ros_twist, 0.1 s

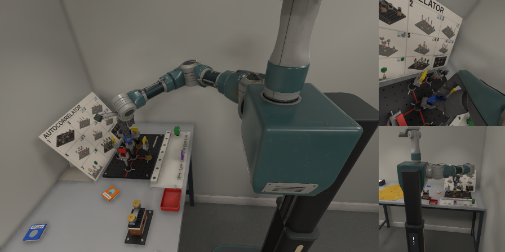R 592 -306 162, -3 0 -100, 57 -82 -1, 3, tips 15 35 125, 24 52 126, 6 55 125, -10 43 56, -22 42 51. Base. Camera 207 386 698, 10 -81 -57, -99 -9 -5

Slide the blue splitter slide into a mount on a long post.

twist: {linear: {x: -0.001, y: 0.000, z: -0.017}, angular: {x: 0.00, y: 0.00, z: 0.00}}
gripper: {position: 0.000}
thumb: {thumb_x: 0.000, thumb_y: 0.000, thumb_z: 0.000}
index: {index_x: 0.000, index_y: 0.000, index_z: 0.000}
middle: {middle_x: 0.000, middle_y: 0.000, middle_z: 0.000}
ring: {ring_x: 0.000, ring_y: 0.000, ring_z: 0.000}
little: {little_x: 0.000, little_y: 0.000, little_z: 0.000}
cmd_vel: {linear: {x: 0.000, y: 0.000}, angular: {z: 0.00}}
